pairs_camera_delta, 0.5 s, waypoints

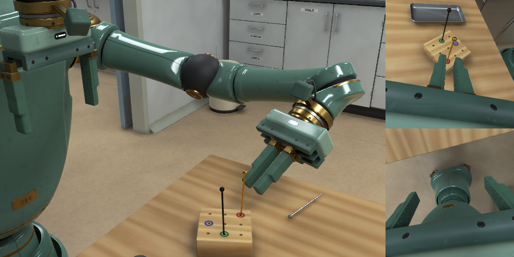R -188 -27 602, 2 91 41, -55 35 -75, 110. L 98 83 659, -66 72 -21, -59 -33 74, 14. Camera 430, -2 -91 -41

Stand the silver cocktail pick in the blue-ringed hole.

R: position x=+0 y=+0 z=+0 | L: position x=+47 y=-51 z=+7 rotation rx=+22.7 ry=+8.7 rz=-22.8
